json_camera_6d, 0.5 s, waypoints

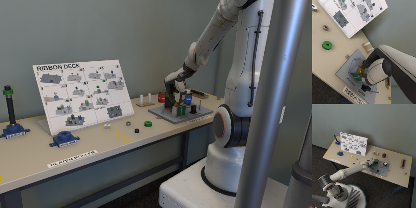R 105 -14 1172, 15 85 51, -72 -26 64, 9, tips 21 45 177, 22 87 178, 10 64 89, -14 61 79, -31 59 72. Base. Camera 450, 5 -95 -32
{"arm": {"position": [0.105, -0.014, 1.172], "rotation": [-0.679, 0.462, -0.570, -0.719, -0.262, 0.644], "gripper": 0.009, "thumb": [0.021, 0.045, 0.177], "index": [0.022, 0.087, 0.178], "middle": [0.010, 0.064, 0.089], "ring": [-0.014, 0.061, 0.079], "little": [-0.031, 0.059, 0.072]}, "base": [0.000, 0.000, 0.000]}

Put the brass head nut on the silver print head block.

{"arm": {"position": [0.104, -0.014, 1.172], "rotation": [-0.680, 0.466, -0.566, -0.717, -0.264, 0.645], "gripper": 0.012, "thumb": [0.020, 0.043, 0.177], "index": [0.021, 0.090, 0.178], "middle": [0.009, 0.064, 0.089], "ring": [-0.014, 0.061, 0.079], "little": [-0.031, 0.059, 0.072]}, "base": [0.000, 0.000, 0.000]}
